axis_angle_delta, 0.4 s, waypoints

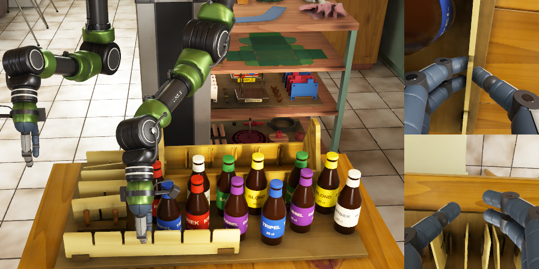R 471 -371 915, 1 -7 -100, -99 -14 0, 25, tips 0 -21 146, 12 20 147, -12 20 147. L 686 -83 833, 0 0 -100, 100 1 0, 1, tips 0 7 145, 12 -11 147, -12 -11 147. Base. Camera 1543 1 1599, -86 5 -51, 6 100 0

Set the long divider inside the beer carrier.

right position: 0.0 0.0 0.0; gripper: 2.4; thumb: 0.0 0.0 0.0; index: 0.0 0.0 0.0; middle: 0.0 0.0 0.0
left position: -0.1 0.0 5.0; rotation: 0.98 -0.18 0.07 0.5; gripper: 0.1; thumb: 0.0 -2.0 -1.2; index: 0.0 1.7 -0.8; middle: 0.0 1.6 -0.8
base: 0.0 0.0 0.0
